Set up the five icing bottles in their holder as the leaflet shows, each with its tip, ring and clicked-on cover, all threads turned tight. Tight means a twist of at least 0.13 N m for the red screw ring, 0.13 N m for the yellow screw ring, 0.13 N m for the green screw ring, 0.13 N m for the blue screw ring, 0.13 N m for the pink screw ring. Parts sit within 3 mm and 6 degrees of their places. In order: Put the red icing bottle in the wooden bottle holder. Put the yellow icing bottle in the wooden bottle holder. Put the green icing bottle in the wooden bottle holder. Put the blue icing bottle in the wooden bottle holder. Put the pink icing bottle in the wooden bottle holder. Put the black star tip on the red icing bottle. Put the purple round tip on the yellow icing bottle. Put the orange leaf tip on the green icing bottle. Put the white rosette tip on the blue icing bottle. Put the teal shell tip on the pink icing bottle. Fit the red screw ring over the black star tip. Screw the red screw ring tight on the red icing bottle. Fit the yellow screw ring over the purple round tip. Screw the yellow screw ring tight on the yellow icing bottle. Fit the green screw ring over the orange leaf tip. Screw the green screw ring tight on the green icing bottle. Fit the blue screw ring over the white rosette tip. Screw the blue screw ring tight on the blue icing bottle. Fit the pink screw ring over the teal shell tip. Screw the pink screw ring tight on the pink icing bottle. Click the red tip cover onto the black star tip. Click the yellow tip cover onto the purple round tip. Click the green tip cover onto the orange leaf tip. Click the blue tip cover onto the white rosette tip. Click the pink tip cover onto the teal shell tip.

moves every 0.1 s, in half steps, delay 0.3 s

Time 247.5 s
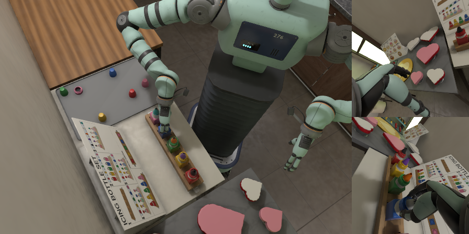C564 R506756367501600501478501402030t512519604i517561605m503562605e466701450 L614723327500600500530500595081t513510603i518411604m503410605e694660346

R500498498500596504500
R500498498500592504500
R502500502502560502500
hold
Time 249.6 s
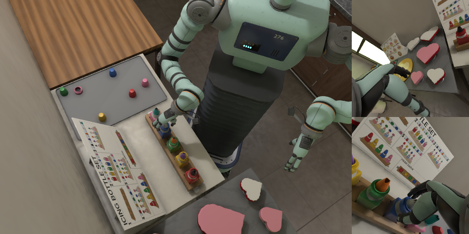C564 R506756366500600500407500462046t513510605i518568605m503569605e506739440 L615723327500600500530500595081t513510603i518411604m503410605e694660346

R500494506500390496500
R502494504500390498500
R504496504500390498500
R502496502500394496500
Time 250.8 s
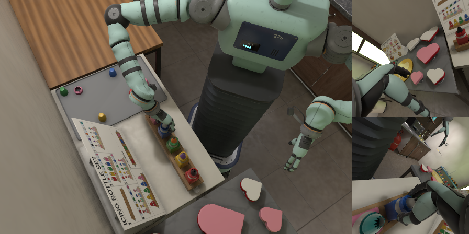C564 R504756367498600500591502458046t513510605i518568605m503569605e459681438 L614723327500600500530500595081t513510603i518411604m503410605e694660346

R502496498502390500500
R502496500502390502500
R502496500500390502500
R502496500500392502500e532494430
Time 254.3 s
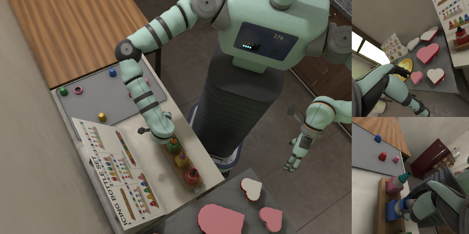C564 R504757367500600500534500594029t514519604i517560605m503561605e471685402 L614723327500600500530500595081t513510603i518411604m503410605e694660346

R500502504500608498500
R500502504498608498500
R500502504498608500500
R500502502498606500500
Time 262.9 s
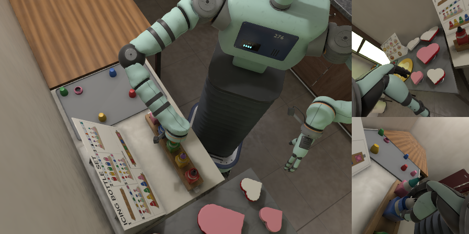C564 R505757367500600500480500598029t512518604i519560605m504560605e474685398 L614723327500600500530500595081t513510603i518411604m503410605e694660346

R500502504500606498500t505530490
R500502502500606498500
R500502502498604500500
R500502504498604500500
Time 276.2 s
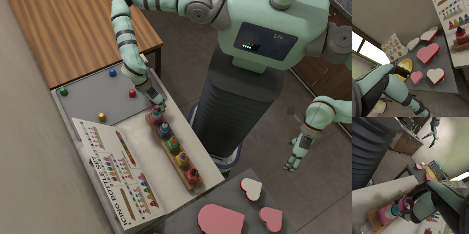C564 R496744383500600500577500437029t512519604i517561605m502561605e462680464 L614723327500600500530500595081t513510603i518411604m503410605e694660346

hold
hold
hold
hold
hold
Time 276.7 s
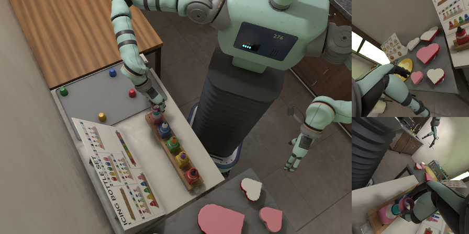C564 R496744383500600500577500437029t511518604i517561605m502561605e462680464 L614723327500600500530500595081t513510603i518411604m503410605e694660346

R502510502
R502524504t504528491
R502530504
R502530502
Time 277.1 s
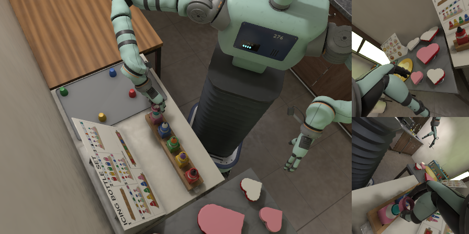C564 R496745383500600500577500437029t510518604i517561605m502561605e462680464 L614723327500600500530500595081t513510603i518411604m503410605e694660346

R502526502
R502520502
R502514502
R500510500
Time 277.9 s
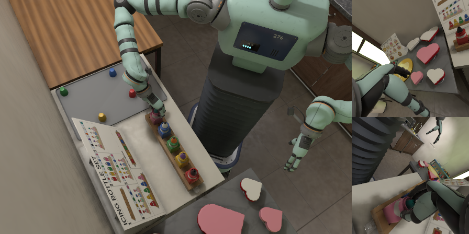C564 R496756383500600500577500437030t510518604i517560605m502561605e464689464 L614723327500600500530500595081t513510603i518411604m503410605e694660346

hold
R500500502
R502502502500506500500
R502502502500540500500e507500522
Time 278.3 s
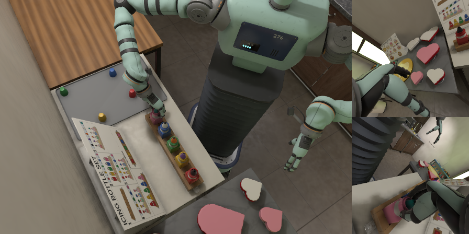C564 R496755383500600500577500437030t512518604i517561605m502561605e464689464 L614723327500600500530500595081t513510603i518411604m503410605e694660346

R502500502500578500500e515504543
R504502502500592500500
R506502502500594500500e549578551
R502500500498596502500
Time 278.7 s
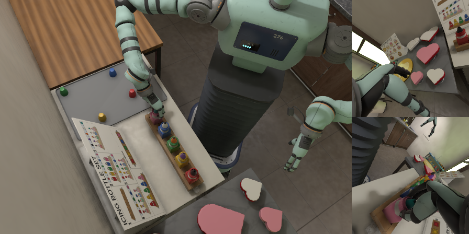C564 R496756383500600501562501422029t512518604i517560605m502561605e464689466 L614723327500600500530500595081t513510603i518411604m503410605e694660346

R500500500498598502500
R500500500500598502500
R500500500500598502500e607624480
R500500500500598502500
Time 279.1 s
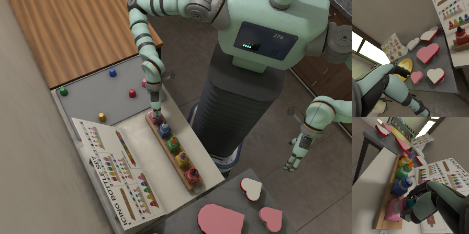C564 R496756383501600501504501400029t511518604i517560605m502561605e474702476 L614723327500600500530500595081t513510603i518411604m503410605e694660346

R500500500500598502500
R502500500500596502500
R502500500502590502500
R502500502502556502500
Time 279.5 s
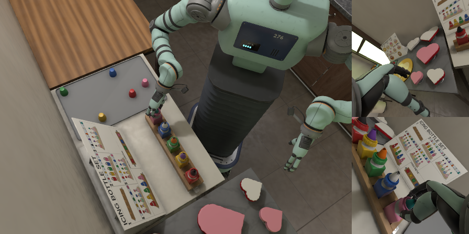C564 R496756383501600499429500430029t511518604i517560605m502561605e496728473 L614723327500600500530500595081t513510603i518411604m503410605e694660346

R502500502502520502500
hold
R500500504
Rt504522494i499485496m501493499
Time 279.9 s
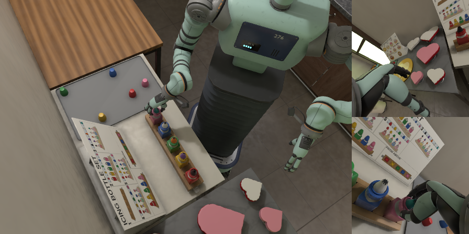C564 R496756382500600499403500474029t511518604i517560605m502561605e523742458 L615723326500600500530500595081t513510603i518411604m503410605e694660346

Rt501508499i500495499m500498500
Rt500499500i500501500m500501500
Rt500499500i500501500
Rt500498500i500501500m500501500
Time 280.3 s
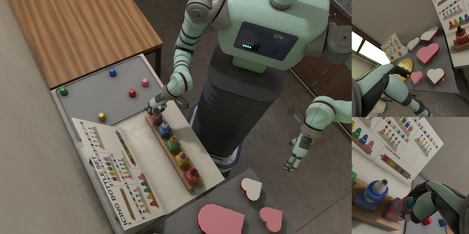C564 R496756382500600500403500475030t512518604i517561605m502561605e524743457 L614723327500600500530500595081t513510603i518411604m503410605e694660346

Rt500498500i500501500m500502500
Rt500493500i500505500m500506500
Rt501494500i500507500m501507500
Rt501496500i500507500m501504500
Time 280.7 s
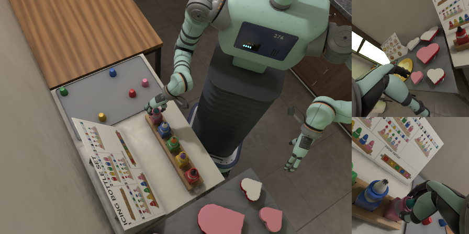C564 R496756382500600500403500475034t511516604i518563605m502563605e524743457 L614723327500600500530500595081t513510603i518411604m503410605e694660346

Ri500501500m501500500
R500496502500492500500
R498496502500454500500e421474547
R498496502500414500500
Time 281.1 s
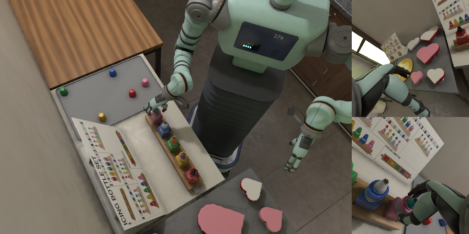C564 R496757382500600500403500475047t512510604i518570605m503569605e524743457 L615723327500600500530500595081t513510603i518411604m503410605e694660346

R498496506500396498500
R498496506500392496500e340374572
R500496504500390496500
R502496504500390498500
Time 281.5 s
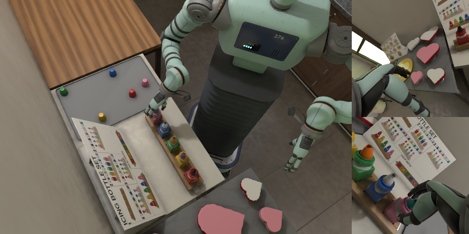C564 R496756382499600501423500436045t512510604i518569605m503568605e508736466 L615723327500600500530500595081t513510603i518411604m503410605e694660346

R504496502498390496500
R502496502498390496500
R496494502500394498500e430378436
R492494500500400498500
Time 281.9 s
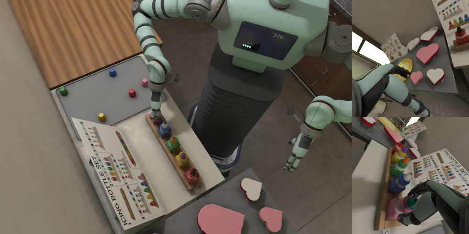C564 R497757383499600502497502400045t512510604i518569605m503568605e478708476 L614723327500600500530500595081t513510603i518411604m503410605e694660346

R494494498500398496500
R498494500500394496500
R502492500498392496500
R502494500500390498500
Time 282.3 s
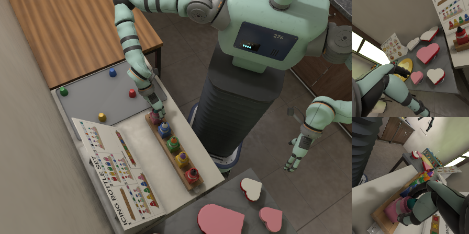C564 R495757384498600501569502428045t512510604i518569605m503568605e463685465 L614723327500600500530500595081t513510603i518411604m503410605e694660346

R502496500500390500500
R502496498500390500500
R500496498502390500500
R500496500502392502500
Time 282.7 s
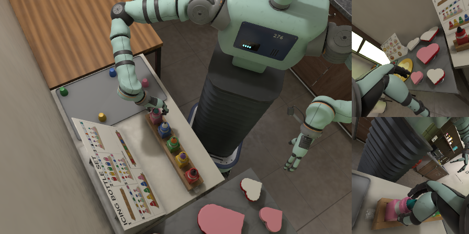C564 R495756384500600500600500502045t512510604i518569605m503568605e462691451 L614723327500600500530500595081t513510603i518411604m503410605e694660346

R502496500500392502500
R502496500500390502500
R500496498500390502500
R500496498500392502500e511488447
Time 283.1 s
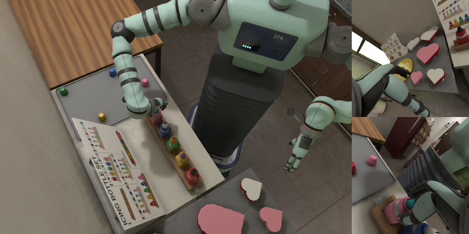C564 R495756383501600500566500575045t512510604i518569605m503568605e463694433 L614723327500600500530500595081t513510603i518411604m503410605e694660346

R502496498500392502500e505474452
R502496500500392502500e504474462
R502496500500392500500e503480478
R502496500500398500500e499486490
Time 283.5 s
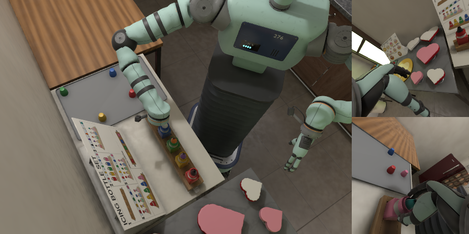C564 R495756383500600500489500599045t512510604i518569605m503568605e466693420 L614723327500600500530500595081t513510603i518411604m503410605e694660346

R502496502500436502500
R500498504500478500500
hold
hold
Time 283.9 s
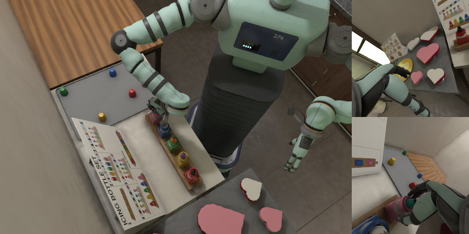C564 R496756382500600500422500563045t512510604i518569605m503568605e466688415 L614723327500600500530500595081t513510603i518411604m503410605e694660346

hold
hold
hold
Rt501506500i500494500m500494500
Rt501512500i500489500m500489500
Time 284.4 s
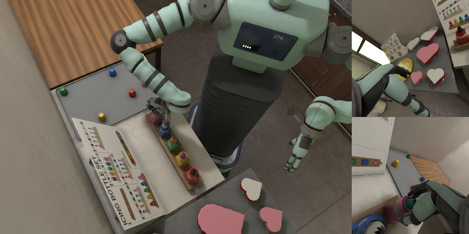C564 R495756383500600500420500560045t512510604i518569605m503568605e466689416 L614723327500600500530500595081t513510603i518411604m503410605e694660346

Rt500509500m500492500
Rt500506499i500497499m500499499
Rt501516496i500491498m500497498
Rt502527492i499485496m500493497
R502498502500524500500t502526491i499483495m501491497
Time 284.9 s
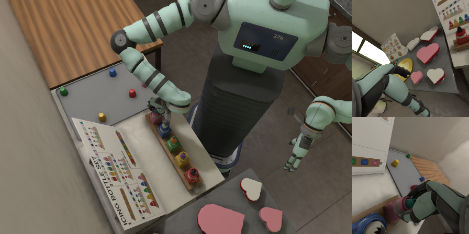C564 R495756383500600500420500560033t513516605i518562605m503561606e466688416 L614723327500600500530500595081t513510603i518411604m503410605e694660346

R500498502500568500500t503528491i499480495m501488497
R500500502500598500500t503527491
R500500502500608500500
R500500502500608500500m500489497
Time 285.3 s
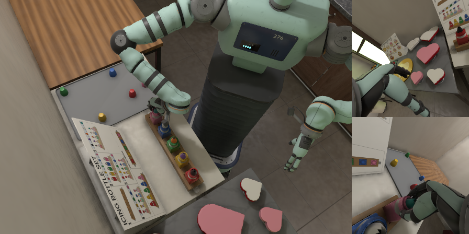C564 R496756383500600500425500566030t513519604i518562605m503562605e466688415 L614723327500600500530500595081t513510603i518411604m503410605e694660346

R500502502500608500500
R500500502500608500500
R500500502498608498500
R500500502498606498500
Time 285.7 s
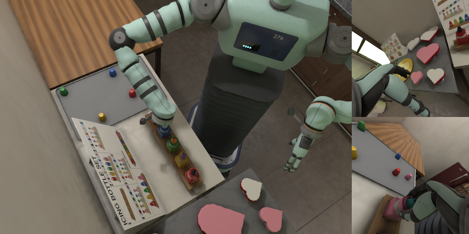C564 R495756383500600500494500600030t513518604i518561605m504561605e465684415 L614723327500600500530500595081t513510603i518411604m503410605e694660346

R500500504500606500500
R500502504500608500500
R500502502498608498500
R500500504498608500500
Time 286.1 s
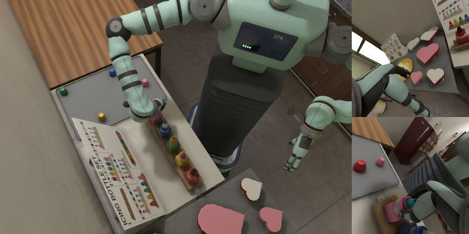C564 R495757383500600500569500572030t513518604i518561605m503561605e461682425 L614723327500600500530500595081t513510603i518411604m503410605e694660346

R500502504498608500500
R500502502498608500500
R500502504498608502500
R500502504498596500500
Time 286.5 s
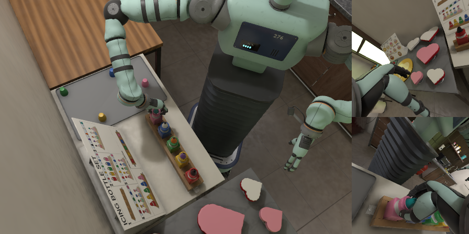C564 R495757383499600501600501497030t513518604i518560605m503561605e458677442 L614723327500600500530500595081t513510603i518411604m503410605e694660346

R502502504498572498500
R504502504498556498500
R504502504498552498500e508536540
R504502504500562500500
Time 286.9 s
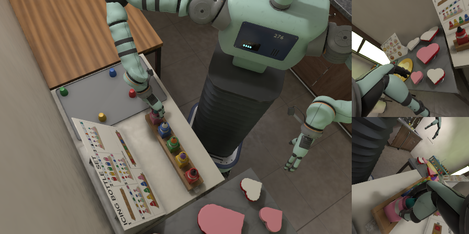C564 R495757383499600501568501427030t513518604i518561605m503561605e459668452 L615723327500600500530500595081t513510603i518411604m503410605e694660346

R504502504500582502500t504529490m501490497e522588561
R502502502498598502500
R500502502498606504500
R500502500500608504500
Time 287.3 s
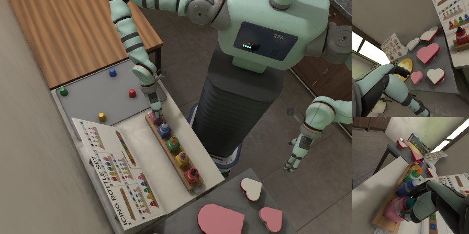C564 R496757383501600501529501404029t511518604i518560605m503561605e460673459 L614723327500600500530500595081t513510603i518411604m503410605e694660346

R500500500500610502500
R502500502500610502500
R502500502500608504500
R502500502502590504500
